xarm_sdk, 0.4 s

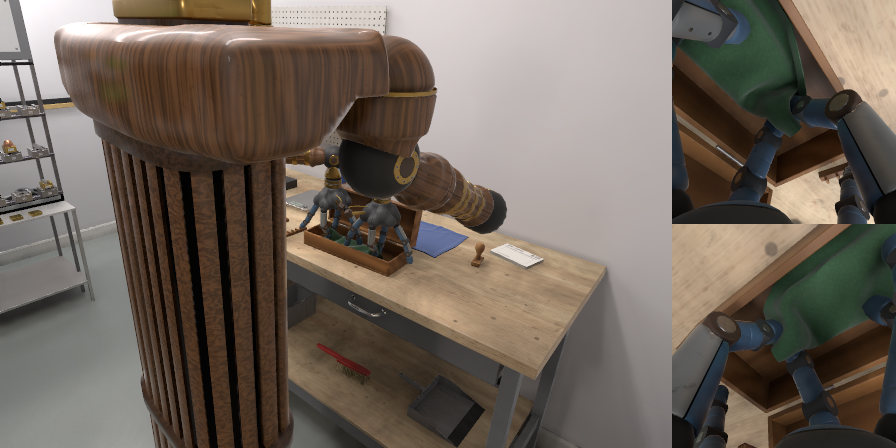R 600 177 46, 0 0 -100, 96 29 0, 0, tips 0 -15 177, 116 0 177, 0 4 179, -115 0 177. L 572 377 48, 0 0 -100, -96 -29 0, 0, tips 0 14 178, 115 0 177, 0 -5 180, -124 0 174. Base. Camera -436 -684 724, 64 66 -40, 73 -69 3
right.set_servo_cartesian([599.7, 177.1, 46.3, -179.9, 0.0, 106.9])
right.set_gripper_position(0)
right.move_thumb(0.0, -14.9, 177.0)
right.move_index(115.8, 0.3, 176.8)
right.move_middle(-0.2, 4.5, 179.0)
right.move_ring(-115.3, -0.1, 177.0)
left.set_servo_cartesian([572.3, 377.2, 47.7, 179.8, 0.2, -73.3])
left.set_gripper_position(0)
left.move_thumb(0.0, 14.1, 177.9)
left.move_index(114.9, 0.1, 176.8)
left.move_middle(0.4, -4.7, 180.0)
left.move_ring(-123.7, 0.0, 174.3)
base.move(0.0, 0.0, 0.0)

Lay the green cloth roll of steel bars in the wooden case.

right.set_servo_cartesian([599.4, 177.6, 45.6, -179.9, 0.0, 106.9])
right.set_gripper_position(105)
right.move_thumb(0.0, -26.4, 177.7)
right.move_index(140.6, 0.3, 161.7)
right.move_middle(-0.2, 24.8, 177.8)
right.move_ring(-140.1, -0.1, 162.6)
left.set_servo_cartesian([571.6, 377.2, 46.6, 179.8, 0.2, -73.3])
left.set_gripper_position(113)
left.move_thumb(0.0, 25.9, 178.0)
left.move_index(142.2, 0.1, 161.0)
left.move_middle(0.5, -26.9, 179.7)
left.move_ring(-143.1, 0.0, 159.8)
